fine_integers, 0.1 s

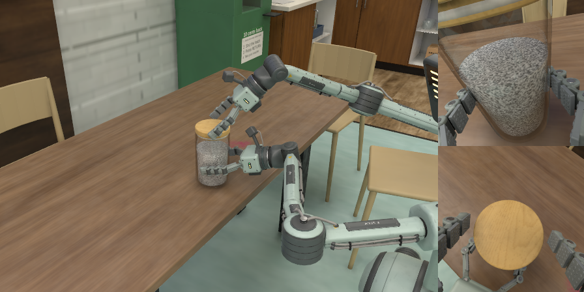R 738 206 175, 59 37 -72, 54 -84 1, 116. L 742 207 61, 93 27 -26, 28 -96 0, 97. Camera 114 1102 685, 49 -74 -46, -83 -56 1
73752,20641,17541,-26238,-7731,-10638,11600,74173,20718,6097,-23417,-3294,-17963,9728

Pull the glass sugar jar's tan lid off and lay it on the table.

73678,20707,17641,-26233,-7732,-10646,7600,74092,20727,6219,-23421,-3351,-18004,8746
